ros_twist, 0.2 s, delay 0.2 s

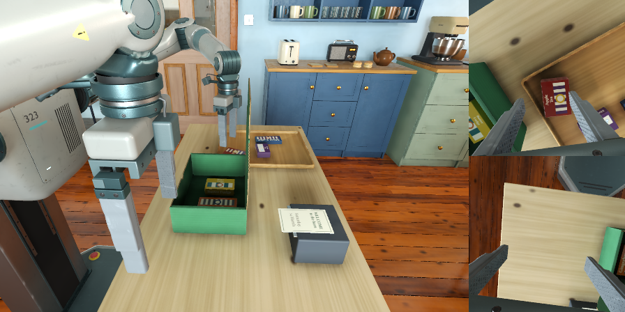R 491 -310 236, 0 0 -100, 0 100 0, 128. L 551 252 98, 0 0 -100, 33 94 0, 74. Base. Camera 615 -570 497, -4 87 -50, 100 5 1

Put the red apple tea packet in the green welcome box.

right_twist: {linear: {x: 0.000, y: 0.000, z: 0.000}, angular: {x: 0.00, y: 0.00, z: 0.00}}
right_gripper: {position: 0.128}
left_twist: {linear: {x: 0.005, y: -0.001, z: -0.008}, angular: {x: 0.00, y: 0.00, z: 0.00}}
left_gripper: {position: 0.074}
cmd_vel: {linear: {x: 0.000, y: 0.000}, angular: {z: 0.00}}
